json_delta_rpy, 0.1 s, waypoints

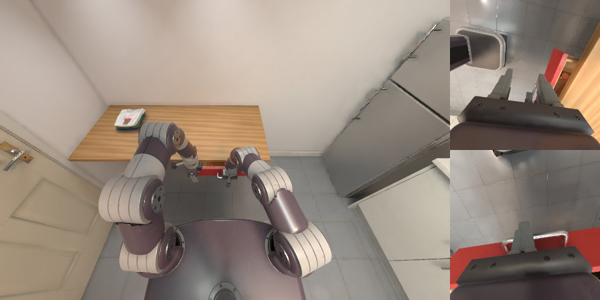R 485 -29 717, 5 2 -100, -1 100 2, 0. L 428 165 890, 0 0 -100, 100 0 0, 51. Base. Head 0 52. Camera 18 1 1653, 62 0 -79, 0 -100 0

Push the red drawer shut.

{"right": {"position": {"x": 11.8, "y": 0.1, "z": 0.1}, "rotation": {"roll": -1.3, "pitch": 2.8, "yaw": 0.1}}, "left": {"position": {"x": 0.0, "y": 0.0, "z": 0.5}, "rotation": {"roll": 0.4, "pitch": 0.6, "yaw": 0.2}}, "base": {"forward": 0.1, "left": -0.1, "turn_left": 0.0}, "head": {"pan": 0.6, "tilt": -0.1}}
